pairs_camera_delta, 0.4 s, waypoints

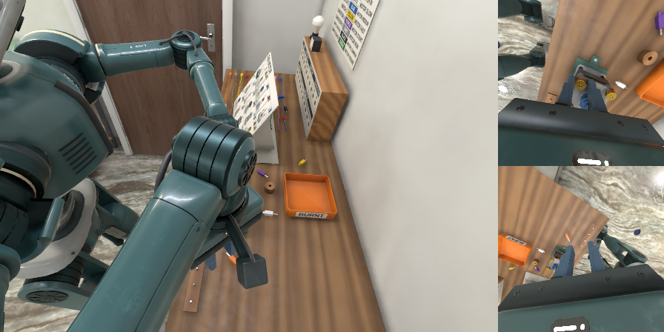R -44 134 376, -6 69 72, -76 44 -48, 26. L -75 59 723, -7 70 72, 99 -6 15, 25. Base. Camera 687, 7 -69 -72

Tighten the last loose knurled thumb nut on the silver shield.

R: position x=+0 y=+0 z=+0 rotation rx=-0.1 ry=+0.0 rz=+0.1 | L: position x=+0 y=+0 z=+0 rotation rx=-0.4 ry=+3.9 rz=+3.9 grip=-16 | base forward=+0 left=+0 turn_left=+0.0
